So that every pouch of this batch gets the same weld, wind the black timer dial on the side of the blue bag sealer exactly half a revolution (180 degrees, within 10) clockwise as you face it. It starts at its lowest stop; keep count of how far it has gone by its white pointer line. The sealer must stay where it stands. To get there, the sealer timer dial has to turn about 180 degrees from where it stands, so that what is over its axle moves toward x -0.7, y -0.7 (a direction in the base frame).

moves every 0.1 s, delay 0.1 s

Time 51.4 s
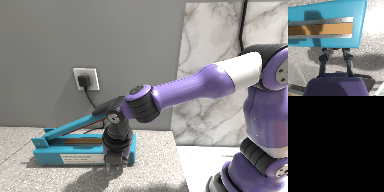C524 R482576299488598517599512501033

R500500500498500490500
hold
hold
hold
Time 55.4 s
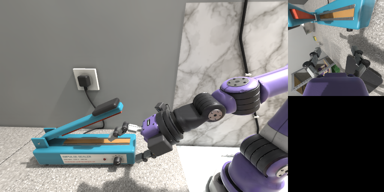C524 R490553293421561507561579500082

hold
hold
hold
hold
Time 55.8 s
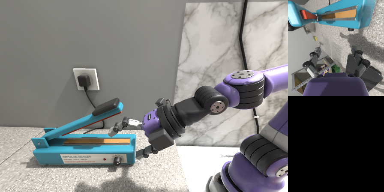C524 R490551293422562507562578500082

hold
hold
hold
hold
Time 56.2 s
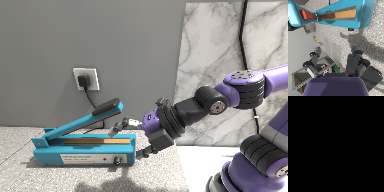C524 R490551293422562507562579500082

hold
hold
hold
hold
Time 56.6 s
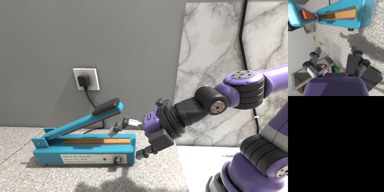C524 R490551293422562507562579500082

done
